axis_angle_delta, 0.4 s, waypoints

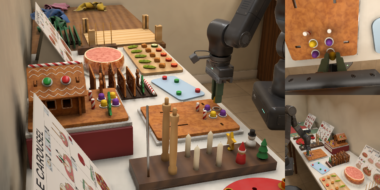R 350 111 63, 0 0 -100, 26 -96 0, 18. Base. Camera 562 1266 580, 3 -91 -40, -100 -3 0

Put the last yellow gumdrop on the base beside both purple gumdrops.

position: -0.2 0.7 -0.5; rotation: 0.75 0.61 0.24 0.5; gripper: 1.5
base: 0.1 0.1 0.0
